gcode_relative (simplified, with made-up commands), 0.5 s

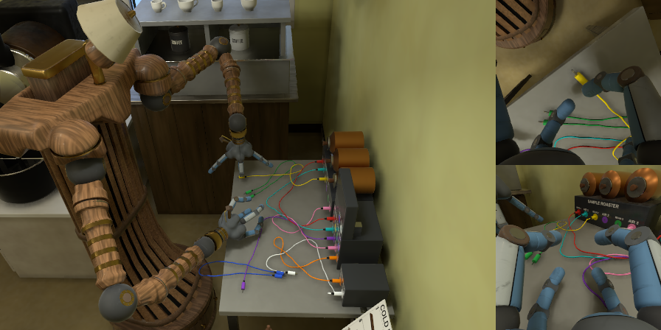R 549 85 98, 41 91 -6, 62 -33 -71, 76, tips 0 -48 179, 47 0 179, 0 48 179, -48 0 179. L 395 355 53, 0 0 -100, -40 91 0, 23, tips 0 21 163, 146 0 158, 0 -21 163, -146 0 157. Base. Camera 950 -1029 1328, -27 72 -64, 95 31 -5

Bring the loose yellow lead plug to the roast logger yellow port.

T1 G91 G1 X0.0 Y0.0 Z0.0 A0.0 B0.0 C0.0 S76.2
T2 G91 G1 X-10.6 Y2.4 Z-38.4 A0.0 B0.0 C-1.4 S23.3
